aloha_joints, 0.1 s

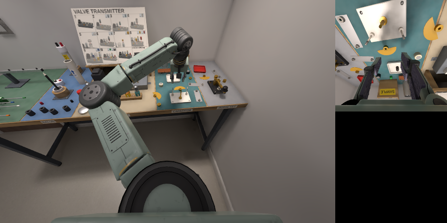R joints -43 95 72 100 -82 -93 -52, 806 -68 102, 37 -4 -93, 8 100 -1, 50. Torso joints 608. Base. Camera 233 -1 483, 64 -1 -76, -1 -100 0
[-0.749, 1.663, 1.253, 1.746, -1.426, -1.628, -0.901, 0.42, 0.608, 0.000, 0.000, 0.000]

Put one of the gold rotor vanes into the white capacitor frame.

[-0.732, 1.662, 1.258, 1.718, -1.439, -1.639, -0.893, 0.42, 0.608, 0.000, 0.000, 0.000]
